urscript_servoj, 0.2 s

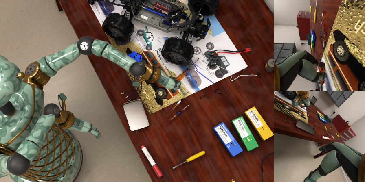R joints 146 5 79 107 105 76 -82, 326 38 827, 0 0 -100, 100 0 0, 81, tips 13 -10 103, 18 89 104, 3 90 105. L joints 122 41 47 65 -101 -35 -1, 592 350 793, 34 58 -74, -90 42 -9, 8, tips 12 -25 104, 13 -54 105, 5 -38 54. Torso joints 420. Camera 682 -334 2443, -13 34 -93, 95 31 -2
servoj([2.5443, 0.0901, 1.3732, 1.8700, 1.8383, 1.3230, -1.4280]) # right
rq_move(0) # right
set_thumb([0.013, -0.010, 0.103]) # right
set_index([0.018, 0.089, 0.104]) # right
set_middle([0.003, 0.090, 0.105]) # right
servoj([2.1330, 0.7196, 0.8126, 1.1400, -1.7697, -0.6159, -0.0147]) # left
rq_move(229) # left
set_thumb([0.012, -0.025, 0.104]) # left
set_index([0.013, -0.054, 0.105]) # left
set_middle([0.005, -0.038, 0.054]) # left
set_torso([0.420])

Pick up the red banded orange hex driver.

servoj([2.1322, 0.7170, 0.8135, 1.1355, -1.7666, -0.6169, -0.0181]) # left
rq_move(255) # left
set_thumb([0.013, -0.032, 0.102]) # left
set_index([0.014, -0.047, 0.103]) # left
